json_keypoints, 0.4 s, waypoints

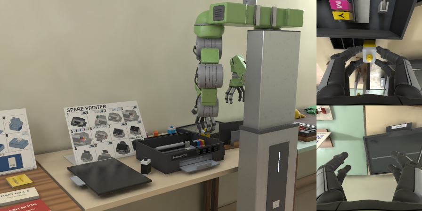R 467 -408 218, 0 0 -100, 0 100 0, 99, tips 19 -58 146, 18 58 146, -18 57 147, -18 -57 146. L 295 6 110, 0 -9 -100, 100 0 0, 27, tips 18 22 146, 18 -21 146, -18 -21 146, -18 22 146. Base. Camera -1059 1250 567, 81 -56 -17, -56 -83 0
{"right": {"points": [466.8, -408.1, 338.2, 466.9, -467.5, 218.1, 467.2, -348.2, 218.3], "thumb": [18.7, -57.6, 146.4], "index": [18.4, 57.8, 146.5], "middle": [-18.4, 57.1, 146.7], "ring": [-18.4, -57.4, 146.4]}, "left": {"points": [294.9, 16.5, 229.9, 318.3, 5.9, 110.4, 271.6, 5.7, 110.4], "thumb": [18.2, 21.6, 145.6], "index": [18.4, -21.1, 146.0], "middle": [-18.4, -21.0, 145.8], "ring": [-18.4, 21.7, 145.7]}, "base": [0.0, 0.0, 0.000]}

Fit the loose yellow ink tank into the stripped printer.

{"right": {"points": [466.7, -407.9, 338.3, 466.9, -467.3, 218.2, 467.2, -348.2, 218.3], "thumb": [18.7, -58.4, 146.4], "middle": [-18.4, 57.5, 146.6], "ring": [-18.4, -57.7, 146.4]}, "left": {"points": [296.0, 17.7, 229.0, 312.0, 7.1, 109.5, 280.2, 7.0, 109.5], "thumb": [18.2, 6.5, 139.6], "index": [18.4, 2.1, 136.6], "middle": [-18.4, 1.2, 136.4], "ring": [-18.4, -0.5, 136.3]}, "base": [0.0, 0.1, 0.000]}
